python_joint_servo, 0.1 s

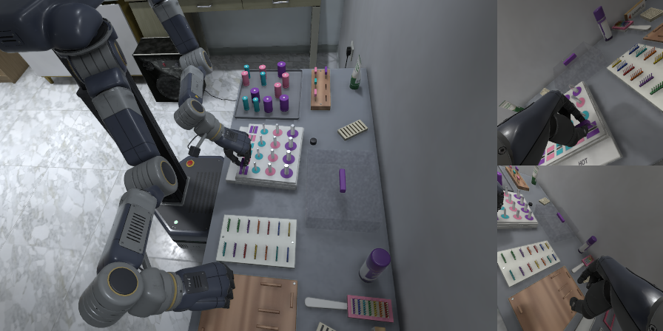R joints 61 60 15 54 26 -112 -83, 372 -632 246, 0 0 -100, 92 40 0, 17, tips 15 24 124, 15 69 126, 6 44 74, -10 40 66, -21 39 60. L joints -52 34 -29 68 -22 -86 74, 358 -219 91, 4 -1 -100, -100 6 -4, 0, tips 15 -36 124, 16 -55 126, 7 -45 63, -10 -43 55, -22 -42 50. Torso joints 635. Base. Camera 529 -756 881, -15 55 -82, 99 9 -12
right.servo_j([1.071, 1.043, 0.262, 0.937, 0.453, -1.958, -1.442])
right.gripper.move(0.017)
right.move_thumb(0.015, 0.024, 0.124)
right.move_index(0.015, 0.069, 0.126)
right.move_middle(0.006, 0.044, 0.074)
right.move_ring(-0.010, 0.040, 0.066)
right.move_little(-0.021, 0.039, 0.060)
left.servo_j([-0.904, 0.588, -0.498, 1.182, -0.387, -1.504, 1.284])
left.gripper.move(0.000)
left.move_thumb(0.015, -0.036, 0.124)
left.move_index(0.016, -0.055, 0.126)
left.move_middle(0.007, -0.045, 0.063)
left.move_ring(-0.010, -0.043, 0.055)
left.move_little(-0.022, -0.042, 0.050)
torso.move(0.635)
base.move(0.000, 0.000, 0.000)

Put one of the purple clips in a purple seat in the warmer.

right.move_middle(0.006, 0.044, 0.073)
left.servo_j([-0.906, 0.584, -0.499, 1.169, -0.390, -1.489, 1.294])
left.move_thumb(0.017, -0.047, 0.121)
left.move_index(0.018, -0.045, 0.122)
